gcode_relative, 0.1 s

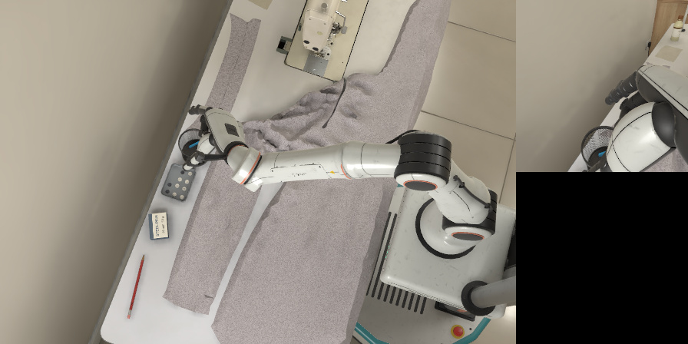R 781 2 141, 59 16 -79, 26 -96 0, 95, tips 22 -13 176, 21 145 177, 9 62 105, -14 57 94, -30 55 84. Camera 434 474 1716, 9 -27 -96, -95 -32 0

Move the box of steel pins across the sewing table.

G91 G1 X0.0 Y16.2 Z0.1 A0.1 B0.2 C0.8 S75.0
M100 (thumb) 0.1 3.1 0.5
M100 (index) 0.0 -1.9 -0.4
